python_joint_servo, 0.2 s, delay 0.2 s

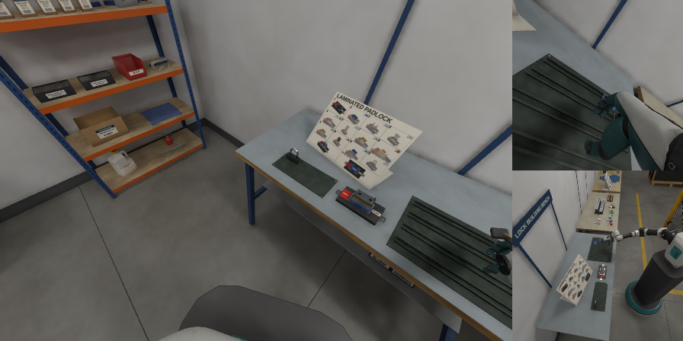R joints 0 55 86 31 -56 41, 437 -606 93, 3 -1 -100, 81 -58 3, 52, tips 15 13 124, 24 80 125, 6 81 125, -10 40 66, -21 39 60. Torso joints 441. Base. Camera 68 14 691, 66 19 -73, 26 -96 0
arm.servo_j([-0.001, 0.964, 1.510, 0.546, -0.982, 0.709])
arm.gripper.move(0.052)
arm.move_thumb(0.015, 0.013, 0.124)
arm.move_index(0.024, 0.080, 0.125)
arm.move_middle(0.006, 0.081, 0.125)
arm.move_ring(-0.010, 0.040, 0.066)
arm.move_little(-0.021, 0.039, 0.060)
torso.move(0.441)
base.move(0.000, 0.000, 0.000)

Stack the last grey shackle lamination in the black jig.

arm.servo_j([-0.043, 1.053, 1.427, 0.673, -0.908, 0.663])
arm.gripper.move(0.053)
arm.move_ring(-0.010, 0.041, 0.065)
